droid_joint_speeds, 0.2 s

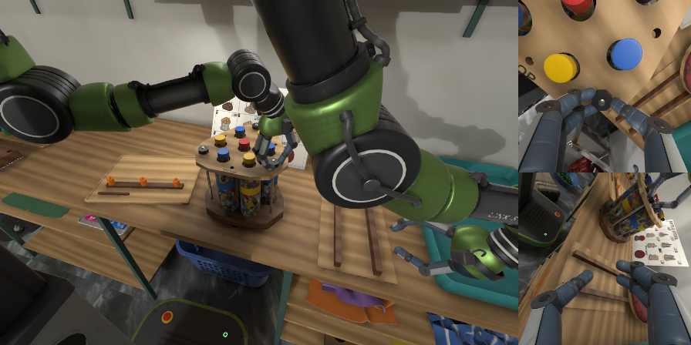R joints 78 22 57 0 -106 -121, 231 -566 178, 41 74 -54, 63 19 75, 32, tips 0 -25 145, 12 24 147, -12 24 147. L joints -62 17 83 -9 -61 -166, 356 -267 236, 0 0 -100, 65 -76 0, 17, tips 0 16 144, 12 -21 146, -12 -16 146. Torso joints 844. Base. Camera -124 -343 604, 74 18 -64, 24 -97 0

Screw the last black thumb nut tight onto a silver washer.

[0.00, 0.00, 0.00, 0.00, 0.00, 0.00, 0.75, 0.000, 0.000, 0.000, 0.000, 0.000, 0.000, 0.000, 0.000, 0.000, 0.00, 0.00, 0.00, 0.00, 0.00, 0.00, 0.91, 0.000, 0.141, 0.076, 0.000, -0.146, 0.061, 0.000, -0.127, 0.059, 0.000, 0.000, 0.000, 0.00]
